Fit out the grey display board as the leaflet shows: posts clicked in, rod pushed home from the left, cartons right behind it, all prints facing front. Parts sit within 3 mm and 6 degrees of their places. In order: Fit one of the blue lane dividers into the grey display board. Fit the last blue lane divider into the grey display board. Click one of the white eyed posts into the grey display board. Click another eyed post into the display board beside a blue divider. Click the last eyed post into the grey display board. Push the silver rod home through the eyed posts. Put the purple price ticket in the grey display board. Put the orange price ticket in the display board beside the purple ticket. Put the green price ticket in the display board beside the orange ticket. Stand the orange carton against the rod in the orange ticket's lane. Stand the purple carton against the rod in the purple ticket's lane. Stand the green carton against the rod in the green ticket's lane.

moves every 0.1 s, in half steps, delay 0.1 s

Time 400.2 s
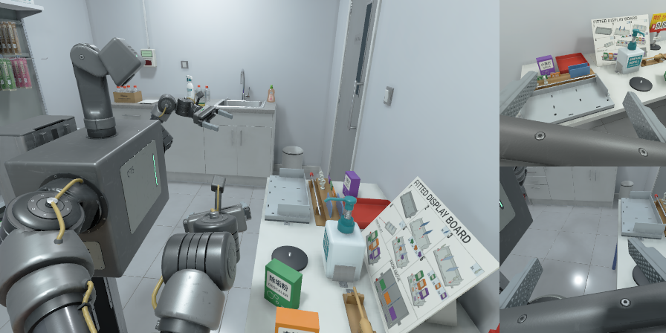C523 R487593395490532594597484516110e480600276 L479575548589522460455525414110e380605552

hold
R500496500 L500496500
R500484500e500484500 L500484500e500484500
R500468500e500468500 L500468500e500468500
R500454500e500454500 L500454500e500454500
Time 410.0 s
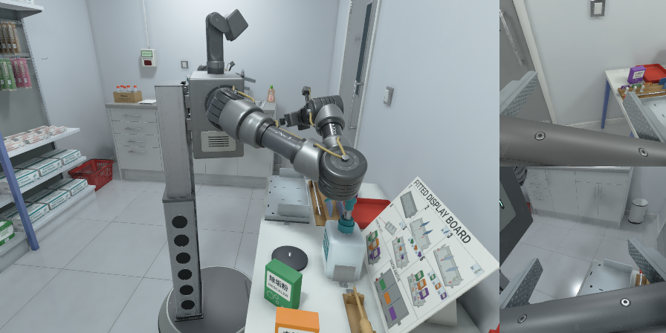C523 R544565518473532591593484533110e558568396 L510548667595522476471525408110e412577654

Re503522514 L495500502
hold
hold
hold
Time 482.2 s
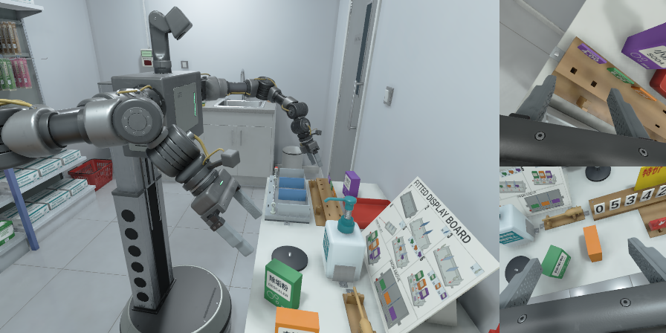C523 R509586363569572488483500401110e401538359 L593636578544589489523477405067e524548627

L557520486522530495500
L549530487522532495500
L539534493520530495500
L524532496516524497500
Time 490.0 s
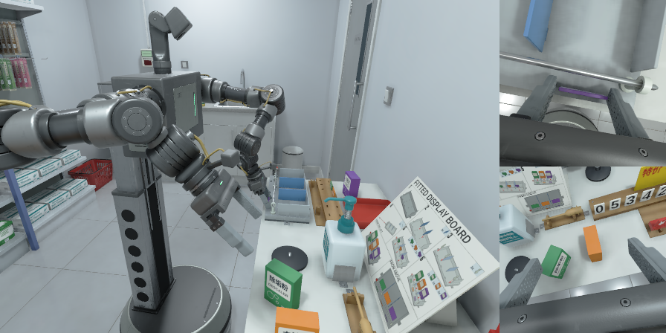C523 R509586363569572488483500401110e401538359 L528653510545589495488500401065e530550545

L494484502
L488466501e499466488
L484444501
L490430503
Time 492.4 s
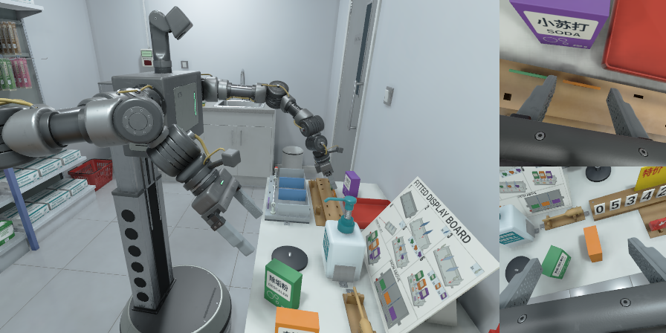C523 R509586363569572488483500401110e401538359 L603645537545589495488500401065e537549580

hold
hold
L504510500
L510520501
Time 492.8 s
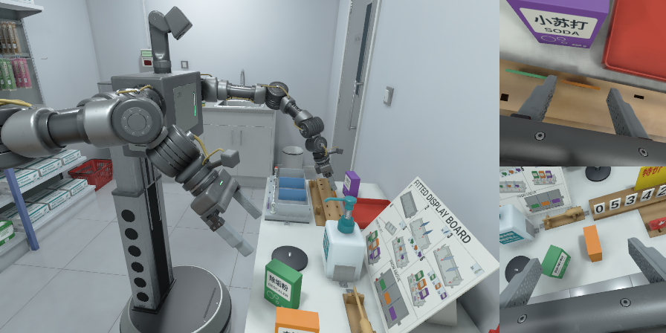C523 R509586363569572489483500401110e401538359 L603645537545589495488500401065e537550580

L510530501
L510532499
L504534500e497538492
L500528500e496534498
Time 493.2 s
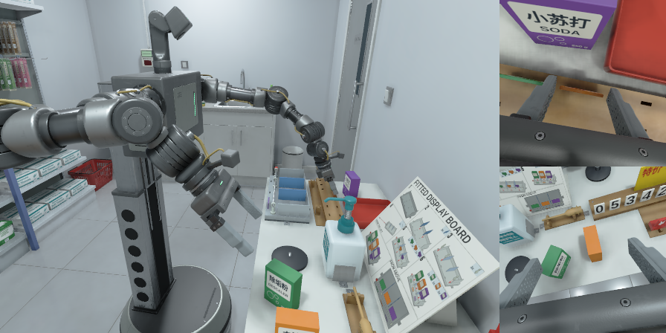C523 R509586363569572488483500401110e401538359 L605651537545589495488500401065e536555577

L500516502
hold
hold
L498500500500500500494
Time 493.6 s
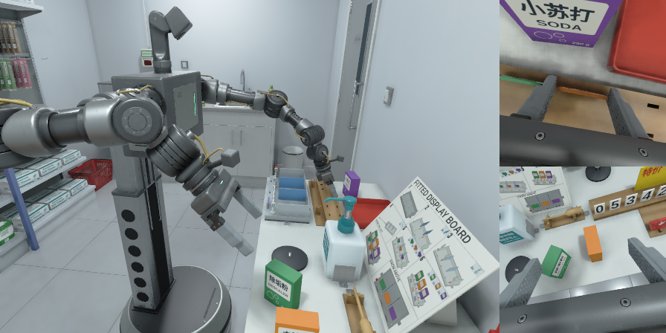C523 R509586363569572488483500401110e401538359 L606654537545589495488500401065e535559576

hold
hold
L500500500500500500494
hold
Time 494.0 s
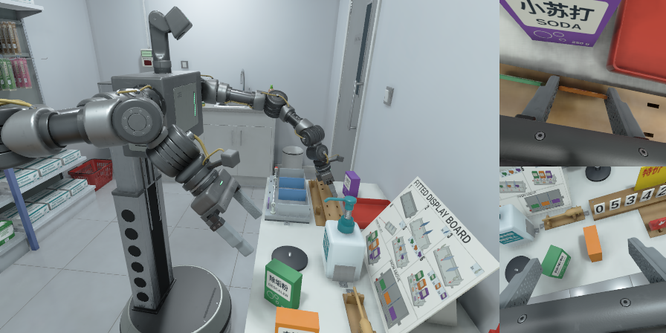C523 R509586363569572488483500401110e401538359 L605654537545589495488500401056e536559577

L500500500500500500494
hold
L500498500500500500494
hold
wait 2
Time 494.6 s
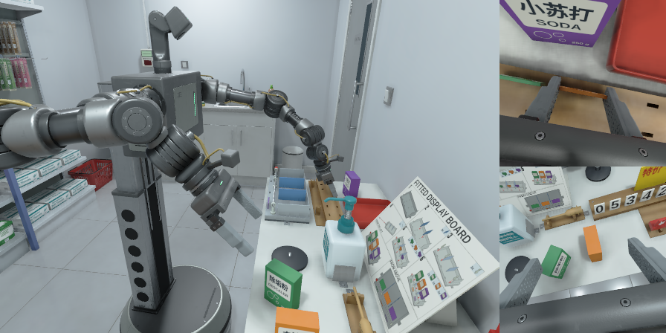C523 R509586363569572488483500401110e401538359 L605654537545589495488500401055e536559577

L500486500
L498468500
L498446502
L498430502
L492422501
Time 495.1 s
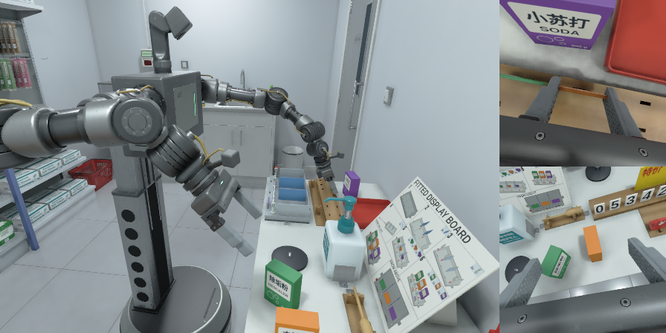C523 R509586363569572489483500401110e401538359 L605648537545589495488500401055e536555579

L478426501
L450446503
L424464505
L403484508
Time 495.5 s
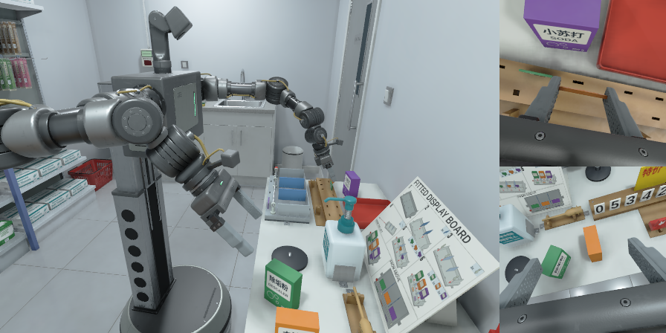C523 R509586363569572489483500401110e401538359 L600634537546589495488500401055e537544585

L393494507e495478538
L389502505
L387502505
L389502505
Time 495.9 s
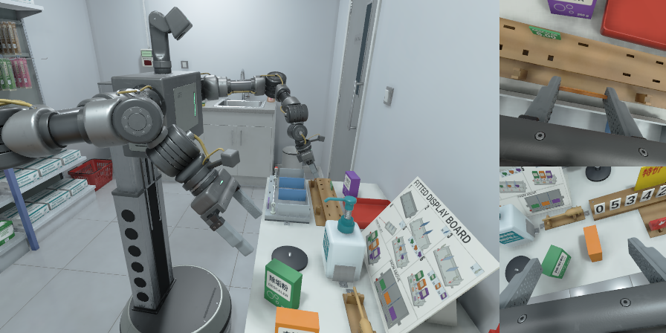C523 R509586363569572488483500401110e401538359 L579631538546589495488500401055e536539594

L387502507
L389502507
L389502507e504488466
L389502505e506486446
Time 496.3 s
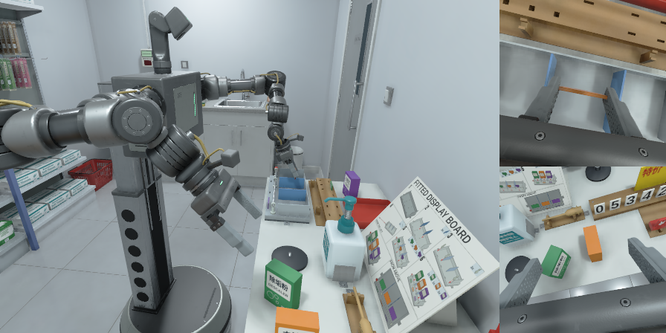C523 R509586363569572489483500401110e401538359 L557631539546589494488500401055e536539595

L391504505e505476422
L406514504e502480406
L424526505e499488402
L454550503e499520428
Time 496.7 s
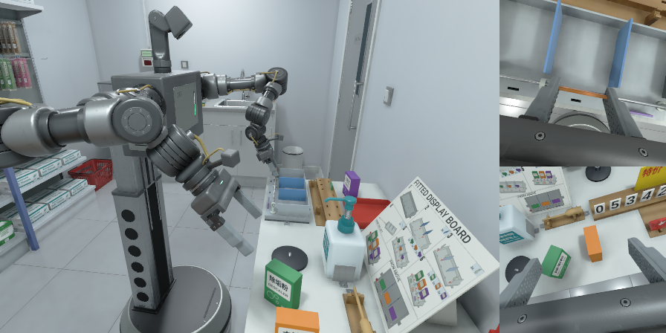C523 R509586363569572488483500401110e401538359 L535632540546589494488500401055e536534581

L482562501
L500560502
L504546502e503556520
L502526502e499538518
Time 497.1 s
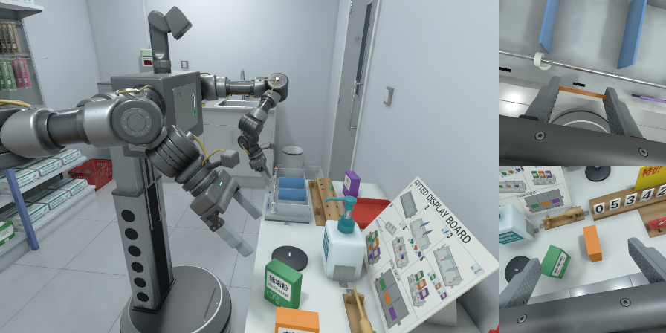C523 R509586363569572489483500401110e401538359 L530643540545589495488501401055e536542572

hold
hold
hold
L506506498
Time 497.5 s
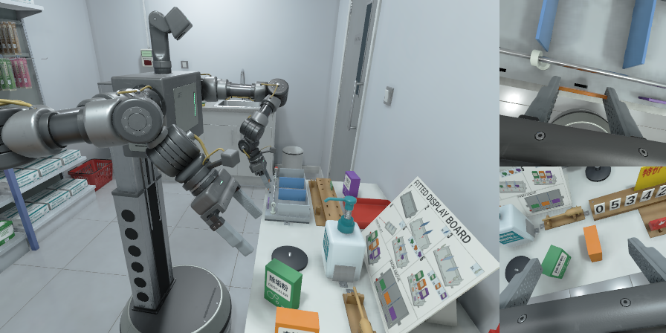C523 R509586363569572488483500401110e401538359 L530646541545589495488500401055e537547575

L510512499
L510516499
L506514498
L502516500
